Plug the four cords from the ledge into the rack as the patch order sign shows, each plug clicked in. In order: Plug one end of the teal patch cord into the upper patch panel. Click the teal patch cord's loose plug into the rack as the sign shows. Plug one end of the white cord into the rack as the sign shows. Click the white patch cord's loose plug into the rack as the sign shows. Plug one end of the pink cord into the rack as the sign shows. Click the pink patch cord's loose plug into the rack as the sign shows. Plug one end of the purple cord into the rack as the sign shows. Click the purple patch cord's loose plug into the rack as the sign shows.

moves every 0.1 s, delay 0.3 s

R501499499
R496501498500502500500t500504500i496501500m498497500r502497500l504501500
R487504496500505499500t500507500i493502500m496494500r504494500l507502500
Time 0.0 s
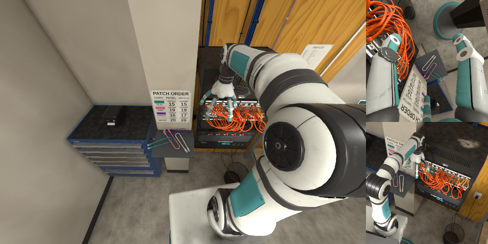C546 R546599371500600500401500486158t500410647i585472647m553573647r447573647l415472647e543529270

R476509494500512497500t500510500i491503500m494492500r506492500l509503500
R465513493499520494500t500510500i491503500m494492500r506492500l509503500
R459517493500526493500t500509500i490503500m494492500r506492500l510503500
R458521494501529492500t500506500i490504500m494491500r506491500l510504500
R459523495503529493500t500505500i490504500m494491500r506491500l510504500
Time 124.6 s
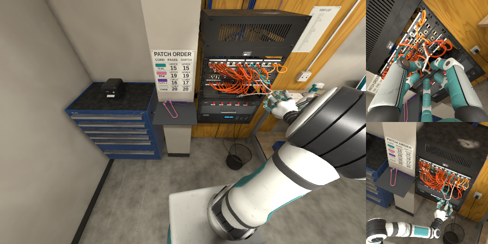C546 R622596387500505600477597495034t500475647i524492646m515520646r485520646l476492646e556531278

hold
hold
hold
R499499500498501506500
R498499501496502514500
R496498502493502523500
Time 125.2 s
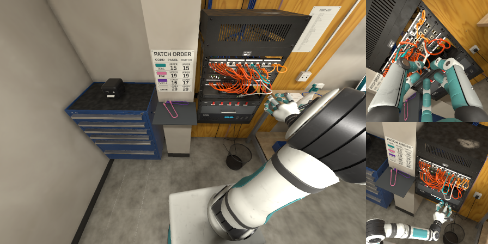C546 R622596384500506600477597495034t500475647i524492646m515520646r485520646l476492646e555531276

R495498502491503531500
R494498502490504534500
R494498503490504534500
R495498503490504533500
R495499503490504533500
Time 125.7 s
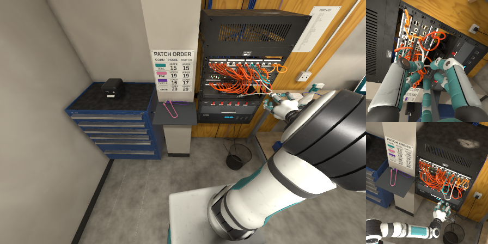C546 R620596385500517599441580486034t500475647i524492646m515520646r485520646l476492646e552530274

R495498503490504534500
R495499503490504534500
R496500506491503529500
R498501510493502522500
R500503515496501512500
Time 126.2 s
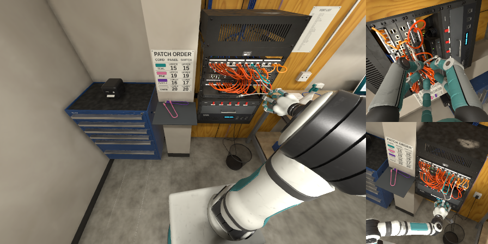C546 R617596387491533594405526482034t500475647i524492646m515520646r485520646l476492646e550530273

R501505518499500504500
R500506519
R499506519
R498506519
R496507519
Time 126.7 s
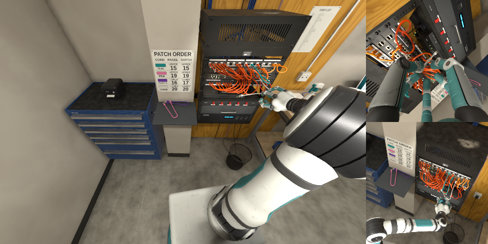C546 R617598394484537591401498483034t500475647i524492646m515520646r485520646l476492646e555531278

R496507517
R496507516
R497506514
R496505512
R497503508
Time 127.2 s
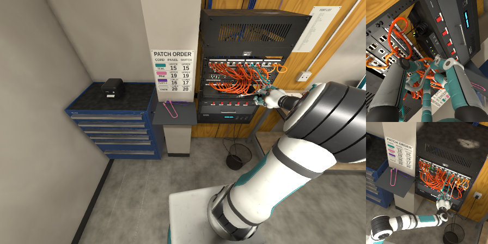C546 R615602405484537591401498483034t500475647i524492646m515520646r485520646l476492646e560533284

R499502505
hold
hold
hold
hold
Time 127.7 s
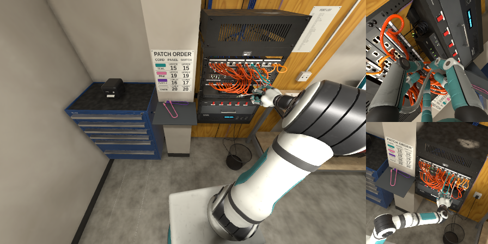C546 R614605410484537591401498483034t500475647i524492646m515520646r485520646l476492646e562534287

hold
R499498499
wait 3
Rt500504500i497501500m499498500r502498500l502501500
Rt500505500i496501500m498497500r503497500l504501500
Rt500505500i496501500r503496500
Rt500505500i496501500m498497500r503496500l504501500
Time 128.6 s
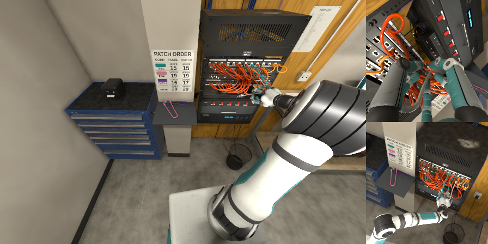C546 R614604410484537591401498483034t500475647i524492646m515520646r485520646l476492646e562534287

Rt500505500i496501500m498497500r503496500l504501500
Rt500505500i496501500m498497500r503496500l504501500
Rt500505500i495502500m497497500r503496500l504501500
Rt500505500i495502500m497497500r503496500l504502500
Rt500505500i495502500m497497500r503496500l504502500
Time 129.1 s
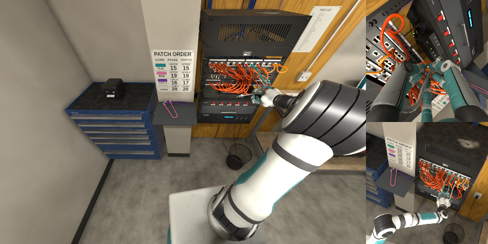C546 R614604410484537591401498483020t500483647i518494647m512516646r489515647l482494646e562534287

Rt500505500i495502500m498496500r503495500l505502500
Rt500505500i495502500m498496500r504495500l505501500
Rt500506500i494501500m497496500r504495500l505501500
Rt500507499i493501500m496496500r505493501l506502499
Rt500508499i491502501m496495499r505493500l508502500
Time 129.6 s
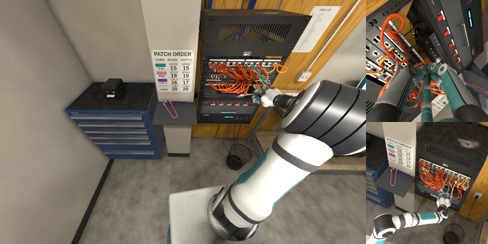C546 R614604410484537591401498483008t500490647i512497647m509512647r493509647l487496647e562534287

Rt500509498i490503499m496494499r506492498l509503501
R500499499i491502498m495492501r504495498l511503499
Rt500508497i495501497m494491500l512503496
Rt500514493i484505492m491487493r510486492l517505492
Rt500529483i465511477m483476475r522470477l535511476
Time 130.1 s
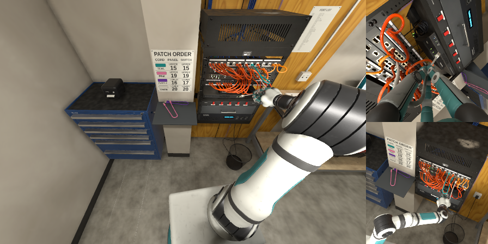C546 R614604410484537591401498483004t500492651i509498652m507510649r494509652l488497652e562534287

Rt500541471i451516458m475466456r531459458l549516457
Rt500544466i447517449m473463449r532455449l552517449
Rm473464453
hold
Ri448517450
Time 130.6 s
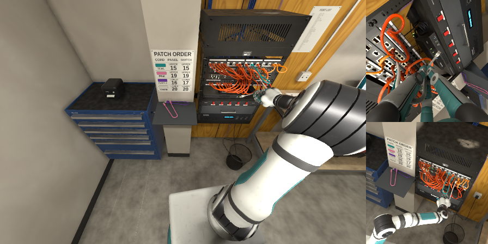C546 R614604410484537591401498483001t500491651i508497651m505507649r495507651l491497651e562534287

hold
hold
hold
hold
R501501497498499498500
R503503494495496494500
